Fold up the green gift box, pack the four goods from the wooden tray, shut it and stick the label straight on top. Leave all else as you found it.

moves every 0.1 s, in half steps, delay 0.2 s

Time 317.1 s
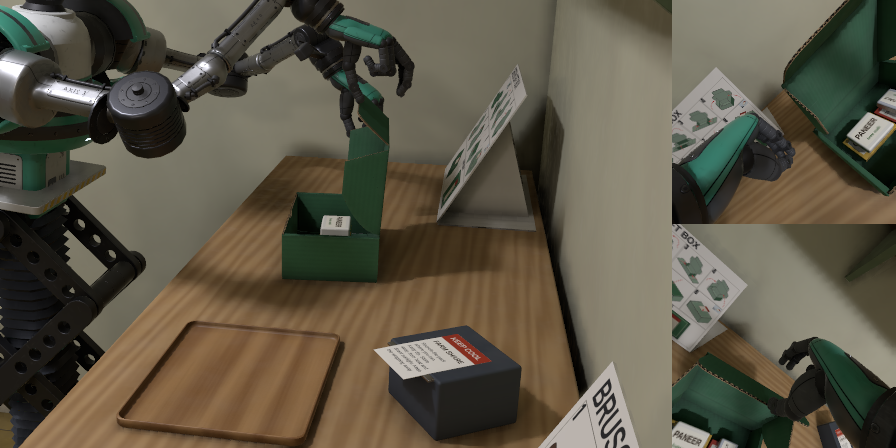C518 R521556604516599499598484495054t514512624i524581625m506581625r490540566l478539560e437554552 L514587652498600495406500534000t515458623i524450625m506451625r490458561l478460555e443568726

R514514498500502516500
R512512499500502516500t502503500
R513512501502500514500t502503500
R513512501502500516500t502504500
R513512501502500516500t503504500
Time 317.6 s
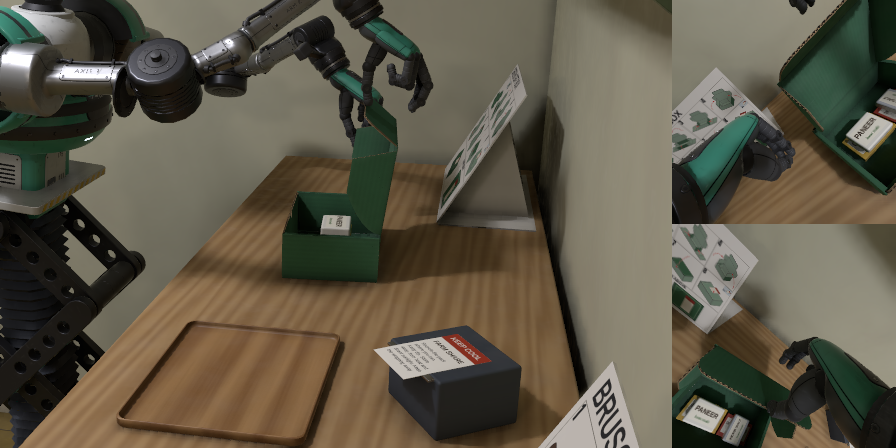C518 R525559604492600500600508495058t514509624i524582625m506582625r490540566l478539560e440546565 L514587652498600495406500534000t515458623i524450625m506451625r490458561l478460555e443568726

R513512503500500516500
R516512504500500516500t503505500
R507514502500500516500
R482524503501502518500t503505500e494480522 Lt500499499
R457536504501502520500e511530449
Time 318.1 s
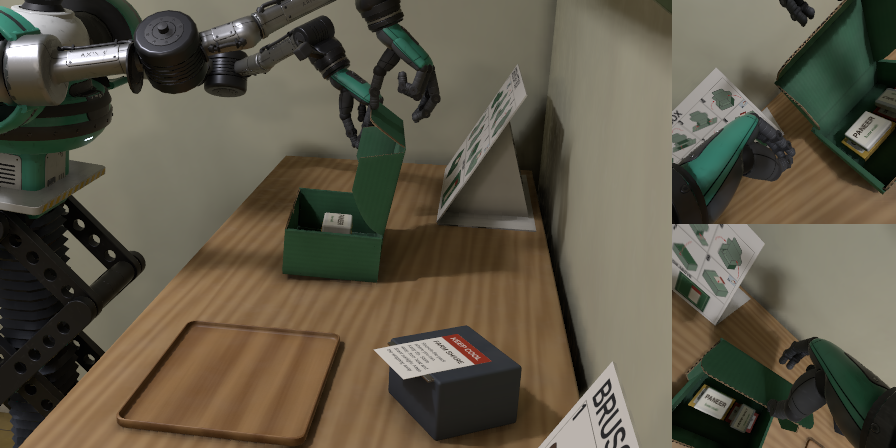C518 R528562604475597501597525495057t514510624i524582625m506582625r490540566l478539560e440536578 L514587652498600495406500534000t515458623i524450625m506451625r490458561l478460555e443568726

R446540498500502516500e510560400
R442532500
R440526502t502505500
R441524504500500492500t500505500m500500501 L521506492501498504500
R443522503498500478500t499507500i499497501m500498500r500500499l501500499 L547516481503496510500
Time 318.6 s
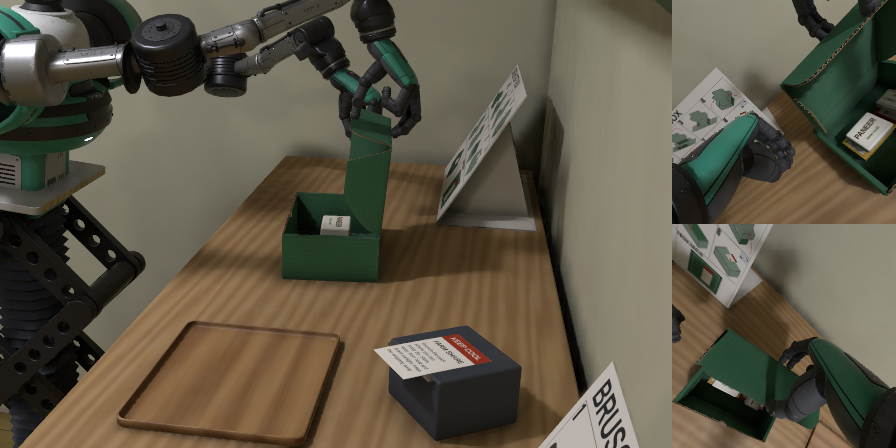C518 R518568605463593502593537494058t517509624i524583625m506583625r490540566l478539560e440540569 L514587652498600495406500534000t515458623i524450625m506451625r490458561l478460555e443568726

R442524501497500466500t499512499i499494500m500495499r500500497l501500498 L568526467504496515500
R440532500497500459500t500518499i499491500m500491499l501500497 L572534451505494519500
R430544503495500452500t501524497i499489499m500490498r500500497 L569542427504492522500t499498500
R424556502494500448500r500500497l501500497 L557550405506492523500
R424566502495500445500t501523497i500491499m500492499r500500497 L538554392506492523500
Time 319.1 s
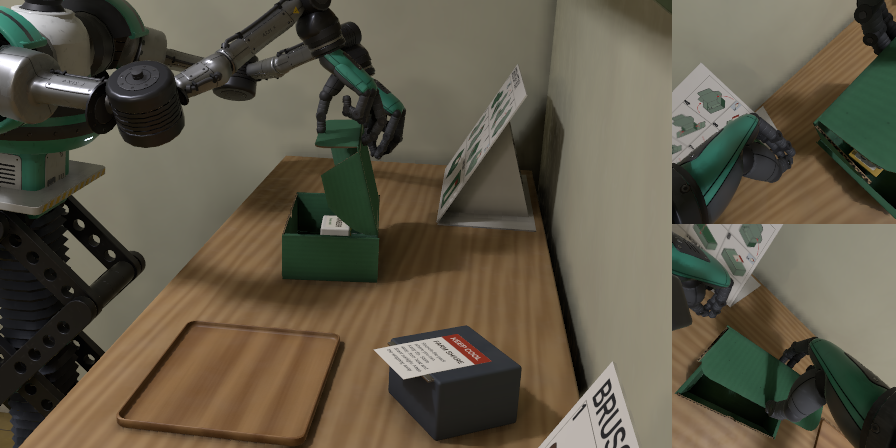C518 R505573606485599501599515494060t516508625i524583625m506583625r490540564l479539558e435554547 L525591646488599497406489531000t515459623i524450625m506451625r490458561l478460555e450567713

R434568502496500449500t501522498i500492500m500493500r500500497l500500498 L518558391506492523500
R451564501496498457500t500521498r500500497l500500498 L496566397506490523500
R465554501498498469500i499493500m500494500l500500498 L484568413505492519500
R480538501498500486500r500501498l500501498 L479552448503494512500
R488522503498500494500t501524497i499490499m500490498l500501498 L481532483
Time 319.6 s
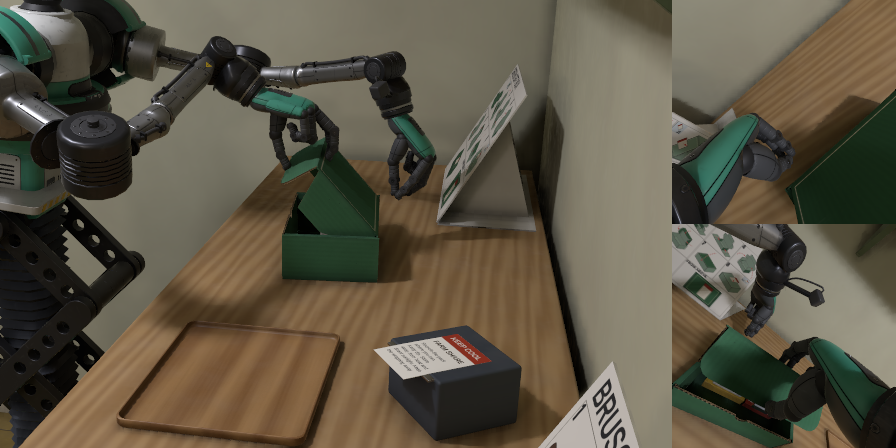C518 R490585607531595498595469494060t516508625i524582625m506582625r490540560l479539554e421567530 L531605622466594499409467524000t515458623i524450625m506451625r490458561l478460555e457561677

R503520503498500492500t502528496i499488499m499488498r499501498 L488512501
R515522502498500486500t503534494i499485498m499486497r499501499l500501499
R522522498499500480500t502537493i499483498m500484497 Lt500494498i498505498m499504498
R528520494499500475500t503538492r500502499l500501499 Lt501494497i498507497m499505497r500500497l500499498
R530524496499500473500t502539492 Lt502484492i496512495m499511494r500500498
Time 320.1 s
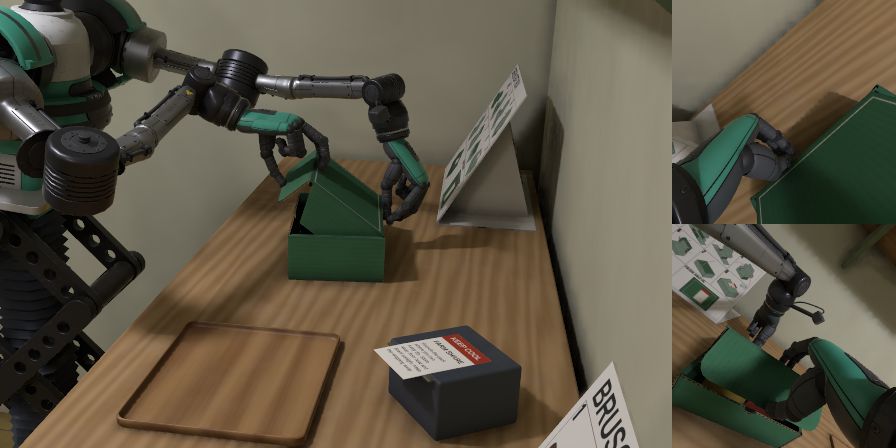C518 R489590607544590497590456495060t515507625i524581625m506582624r490541557l478541552e417572528 L528612615462592500410463521000t515456622i524449626m506449625r490458561l478460555e456562671

R526518497497500476500t502523493i499488498m500489498 Lt503482491i497512495r500499497l501499498
R515514500498500484500t501507499i500493500m500494500 Lt503482491i497512495m501511494r500499497l500499498
R506508500t501499502i500497501m500498502 L498502499t502492496i499508497m502505498
Rt501495502i501502502m500503503 Lt501502500i499504499m502502500r500499498l500499498
Ri500503501m500503502r500500501l501500501 Lt502491495i497510496m501507496
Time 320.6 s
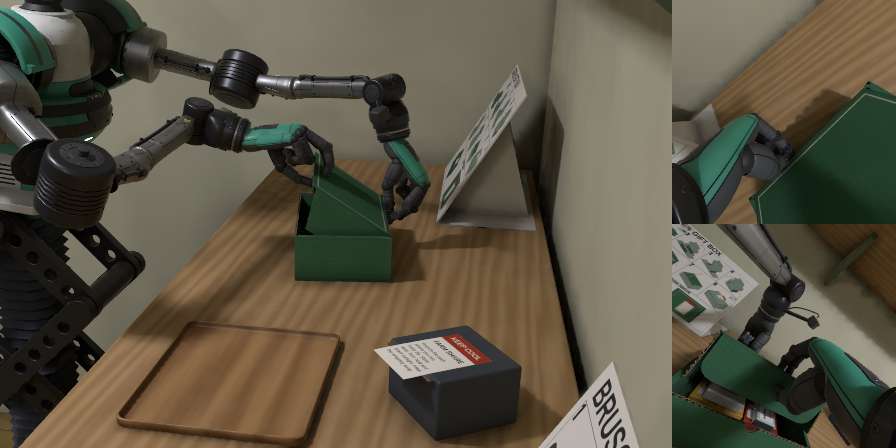C518 R494593606561579496579439496018t515533622i523566623m506566622r490543556l478542551e415576528 L528612615461592500410462521000t514451620i524451625m502453624r490457557l478458552e456562671

Rt502496501i500503500m500503501 Lt504480488i495515492m501512492l501500500
Rr500499502 Lt504478488
R505512495501496510500t501500500i501500500r500499500 Lt504479489i496515493m501511493
R511526489503488524500t499501500i500500501r500500499l500500499 Li497516493
R509534487502488522500t499500500i500501501m500501500 Lt503479489m498511493
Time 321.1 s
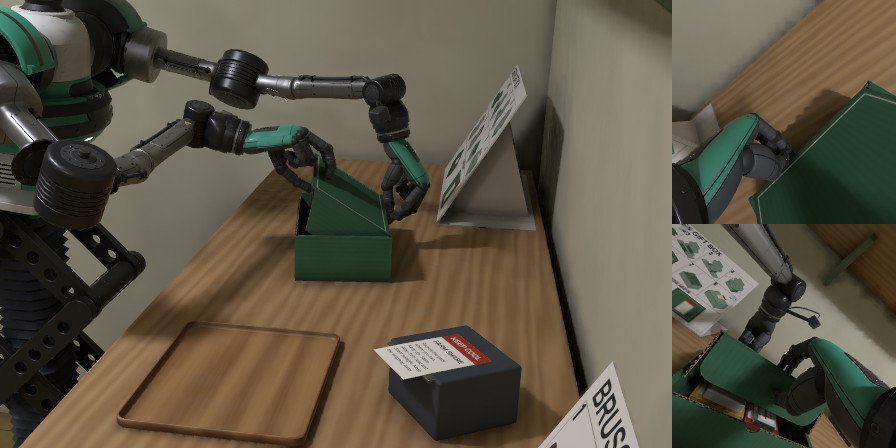C518 R495593606561579496579439496028t515526624i523569625m506569625r490543557l479542552e415576528 L528612615461592500410462521000t514451620i522451625m504453624r490457556l478458551e456563671

R499532490501494504500t499500500i500502500m500502500 Lt503478489i496517492m498511493
R491530496499498490500t499500500i500502500m500503500
R489526497501500487500t499503499i500500499m500500499e484512494 Li493516493m498513493
R487518499502500508500t499497500i500505500m500506500r500499502l500499501e497496497 Lt502481489i493515493
R484510502502502537500t500494500i500508500m500508501r500499504l500498505e518480503
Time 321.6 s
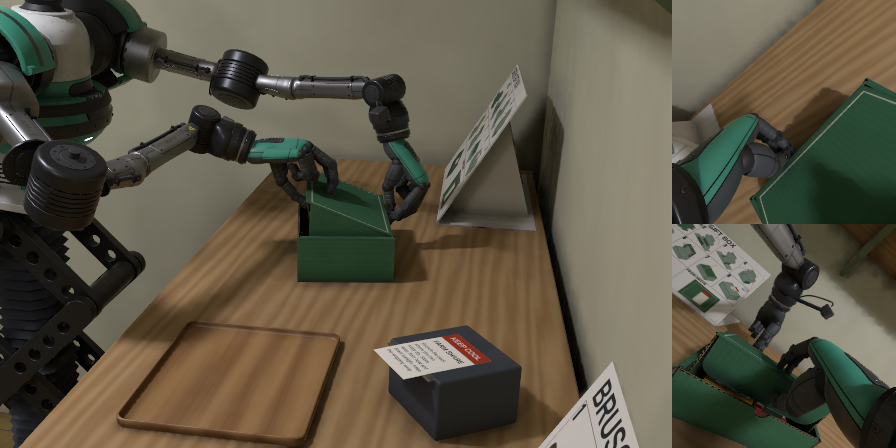C518 R495599605553585500585447501035t515522624i524572626m506572625r490542556l478542551e412576525 L528612615461592500410462521000t517450620i526451625m506453624r490457556l478458551e456563671

R485506504501500556500t500494500i500508500m500508501l500499504
R490506503501500562500t500496500m500505500r500499506l500499503
R494508502500500560500t500498500r500499505l501498503 Lt503481490i494516493
R499508502501500558500t501500500i500499500r500499505l501499503
R501508502501500548500t500501500i500497500m500498500r500500502
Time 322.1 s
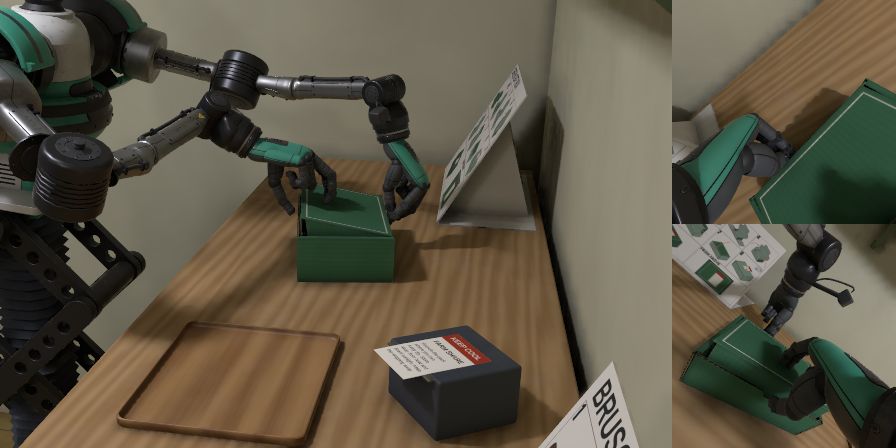C518 R491604605528596500596472500053t515514624i524581625m506583625r490541561l478540555e416572527 L528612615461592500410462521000t516448620i524451625m505455623r490457556l478458551e456563671

R502506501502500537500t500501500m500497500r500500501l500500502 Lt501488493i495511495m499507496r499499498l499499498
R498510501500500523500i500496500m500497500 Lt499496497i497506497m500503499
R498510501m500497500l500500501 Lt497504500i498502499m499499501
R498508499i500497500 Lt495506501i498501500m498497502r500500501l501501501
Li499501500r500501503l502502503
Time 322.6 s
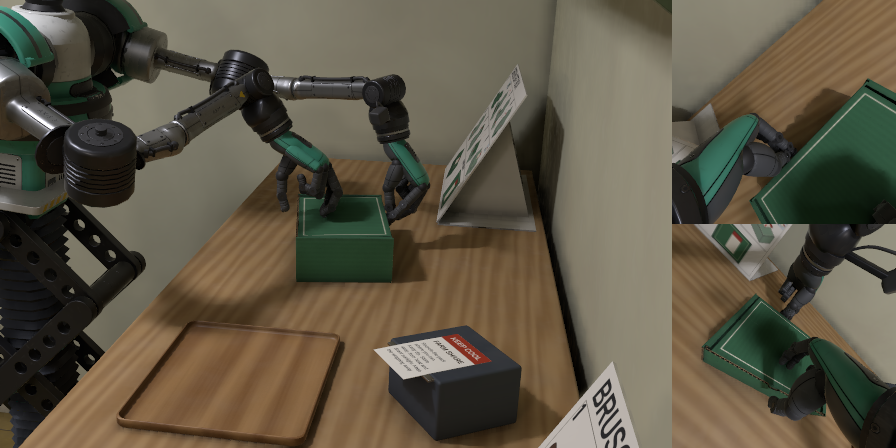C518 R490606606492600500600508500051t515515624i524580625m506581625r490540566l479538559e423569533 L528612615461592500410462521000t518449621i527452625m507456623r490456554l477457549e456563671

Lr500502504l502502504
Ri500496500 Lt498496498i498506498m499502500r500502504
Lt499495498i497507497m500503499r500500501l500500501
R498504501e502492499 L504496501t499496499m500501500r500499499l500500499
R496482501 L518484503500492500500m501501499
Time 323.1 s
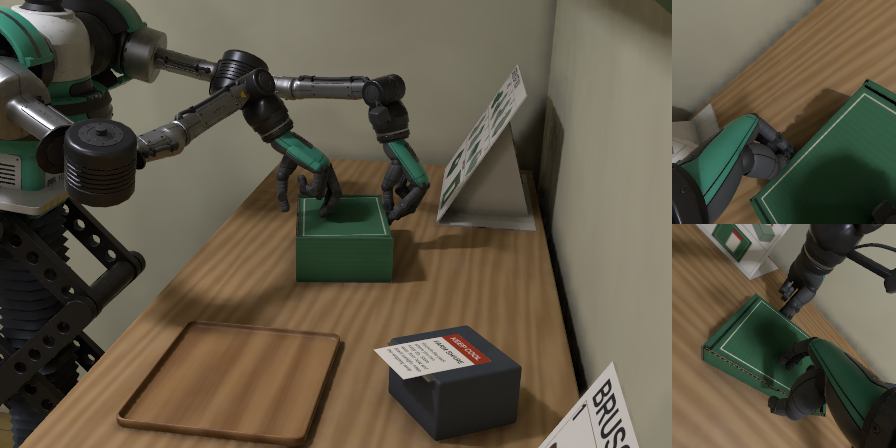C518 R490606606492600500600508500050t515515624i524580625m506579625r490540566l479539559e423570533 L528612615461592499410462521000t516450620i526451625m505456623r490458558l479459552e456563671

R498458492499498498500i499497500 L526464505500484500500t500497499
R508442462502492483500i499500500 L519430503t500498499i497501499m501498499r500501501l500500501
R520444430504486468500i500502500 L503408503499498498500i497502499
R524456408503482460500 L488420510496522493500t500502501i497500499m500496500r500500502l501501502e514492556
R527468401503480458500 L479452520492540488500t498510503i500497500m500492502r500500504l501501504
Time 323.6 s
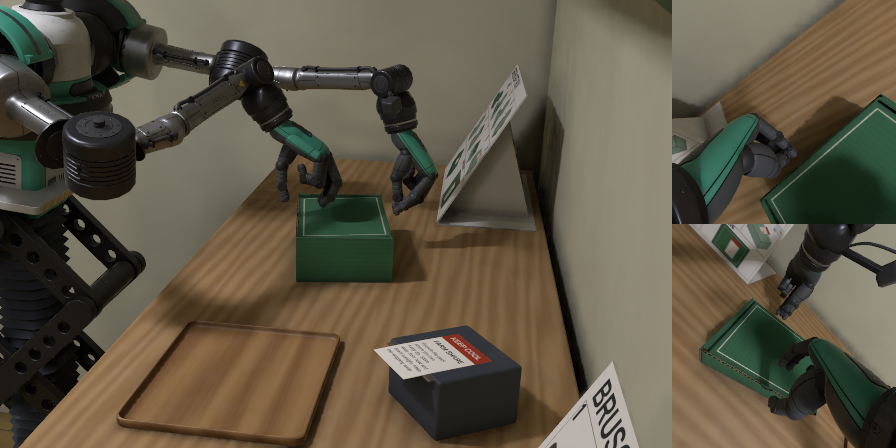C518 R490601605493600500600507501048t515515624i524577625m506579625r490540566l479539559e422566531 L531608616461592497409462515000t516449620i526453625m505457623r490457557l478459552e456556666

R528476399503482460500i500501500 L472480533490552486500t498519504i501490502m500487503r500501503l501502505
R528480407504484462500 L469488538487554485500t498516504i501494502m500489504r500501503l500501504
R517488441501490475500 L466492541488556487500t497521504i500488502m500485504r500500502
L466494541490556486500t498508501i499497499m500494501r500500502l500500502
R500500500 L468496540488554487500t500509500i499493499m501492500r500500502
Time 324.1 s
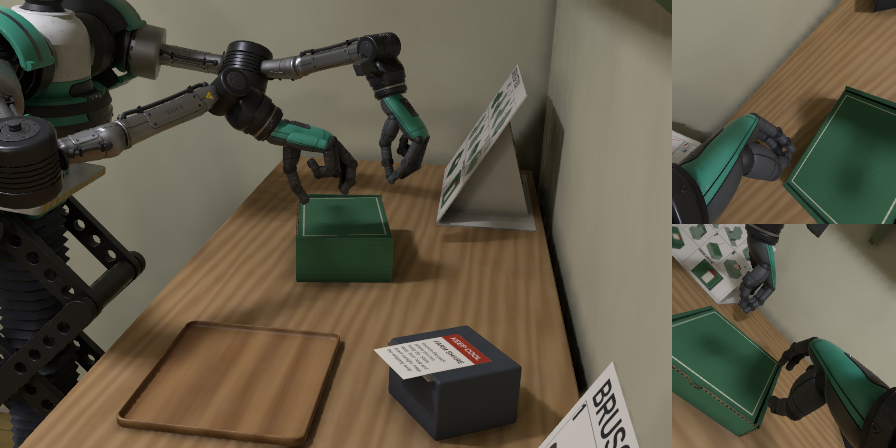C518 R499591580529595506594470517049t515515624i524579625m506579625r490540566l479539559e401565513 L527594621471596502415473545000t515459622i526443627m505446624r490459562l479461558e458561685

L468500540488554487500t500503500i499498499m501498500
L466500541488554487500t501507501i499493500m501493500r500500501
L466500541489554484500t500503501i499497500m500497500r500501501
L468500540487554485500t501507501i499493500m500493500
L468502540488556487500t501502500i500498499m500498499r500501501
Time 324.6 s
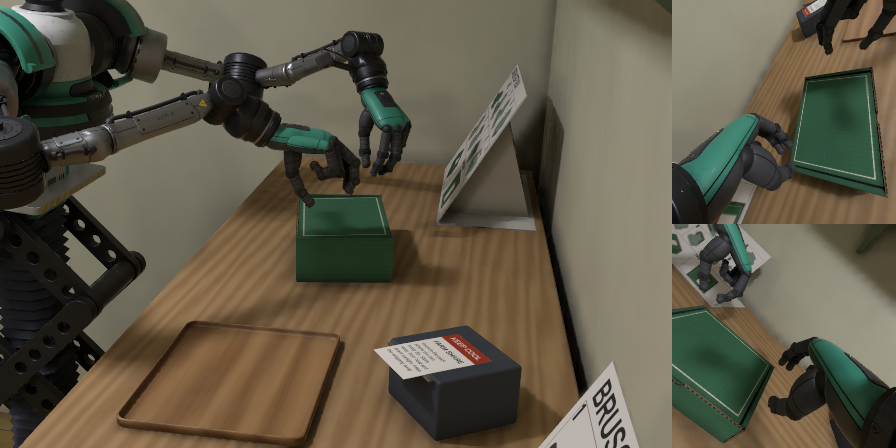C518 R500590577534594506592466518049t515515624i524579625m506579625r490540566l479539559e398564511 L519593631485599503442489581020t514471623i524436626m506436626r490459565l478461560e454568702

L468502542490556486500t501505500i500495499m500495499
L469502540490550488500i500497500e482508538
L480502524494530493500m500497500
L493502510498512499500
hold
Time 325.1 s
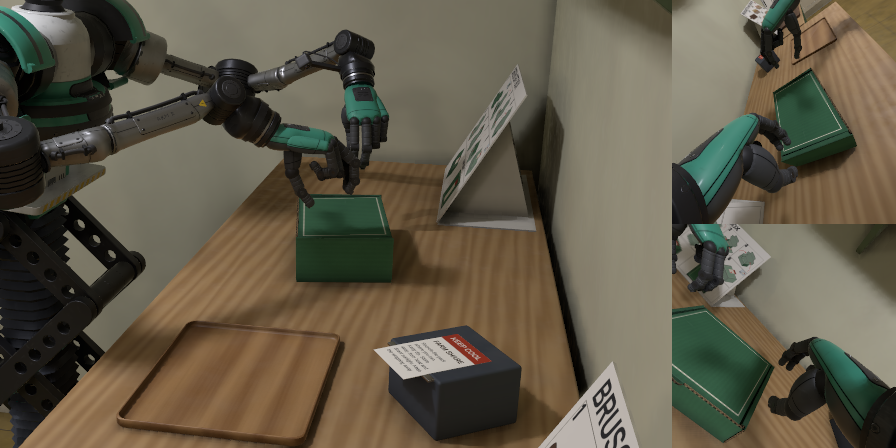C518 R500591577533594506592466518049t515515624i524579625m506579625r490540566l479539559e398564511 L511593641500600498483502599034t515478624i524429625m506429625r490460566l479461560e448573713

hold
hold
hold
R498498501
R497498503
hold
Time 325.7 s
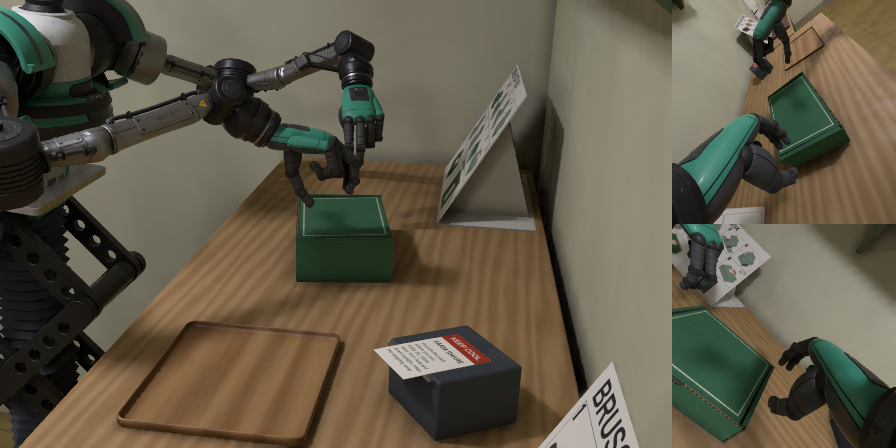C518 R500590577534594506592466518049t515515624i524579625m506579625r490540566l479539559e398564511 L510593642500600496489503599036t515479624i524428626m506428625r490460566l479461560e448573714

hold
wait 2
L501500502 B500499500
L500500506 B500498500
L500500508 B500496500
L501498510 B500494500
